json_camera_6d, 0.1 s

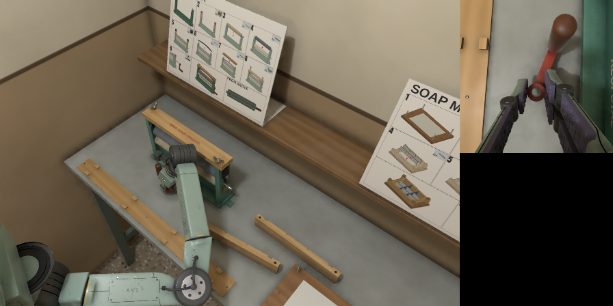R -216 110 1320, -33 42 85, 63 -57 52, 22. Base. Camera 1911, -2 -66 -75
{"arm": {"position": [-0.216, 0.110, 1.320], "rotation": [-0.705, -0.706, 0.074, 0.630, -0.574, 0.523], "gripper": 0.022}, "base": [0.000, 0.000, 0.000]}

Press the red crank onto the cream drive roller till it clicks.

{"arm": {"position": [-0.202, 0.118, 1.296], "rotation": [-0.510, -0.845, 0.162, 0.757, -0.352, 0.550], "gripper": 0.000}, "base": [0.000, 0.000, 0.000]}
